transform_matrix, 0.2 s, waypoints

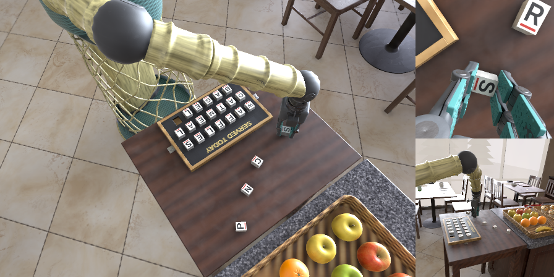R 846 -69 902, 0 0 -100, 92 38 0, 29. Base. Camera 950 -596 1768, -31 35 -89, 80 60 -4
matrix: -0.385 0.923 0.003 0.846 0.923 0.385 -0.001 -0.069 -0.002 0.002 -1.000 0.902; gripper: 0.029
base: 0.000 0.000 0.000

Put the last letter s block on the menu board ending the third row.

matrix: -0.385 0.923 0.003 0.844 0.923 0.385 -0.001 -0.069 -0.002 0.002 -1.000 0.921; gripper: 0.021
